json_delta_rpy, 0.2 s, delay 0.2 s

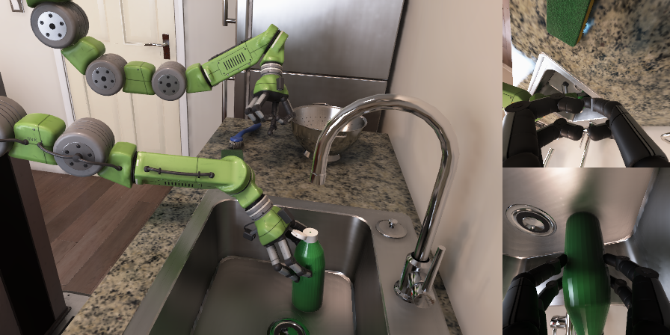R 792 -85 109, 71 -17 -69, 26 97 3, 49, tips 19 -33 146, 18 32 146, -18 34 147, -18 -35 146. L 659 196 303, 11 -55 -83, 76 58 -29, 0, tips 0 0 147, 18 -11 108, -18 -11 108, -18 11 108. Camera 770 -736 671, -15 88 -46, 98 19 4

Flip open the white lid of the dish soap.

{"right": {"position": {"x": -0.1, "y": 0.2, "z": 3.1}, "grip": 0.27}, "left": {"position": {"x": -0.4, "y": 0.0, "z": 0.2}}}
